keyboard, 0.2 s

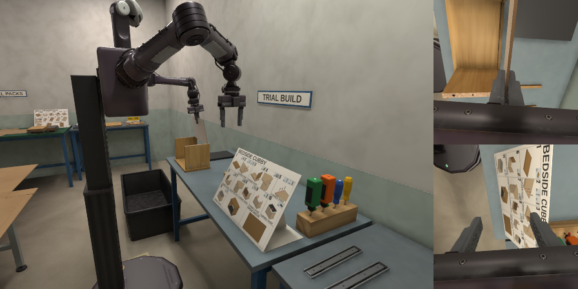R 63 145 944, 0 100 0, 91 0 41, 70. L -139 235 1619, 15 99 7, 90 -16 41, 2. Base. Camera 556, 0 24 97, 100 0 0

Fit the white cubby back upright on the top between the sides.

L> d10 f1 w5 k2 j4 x2
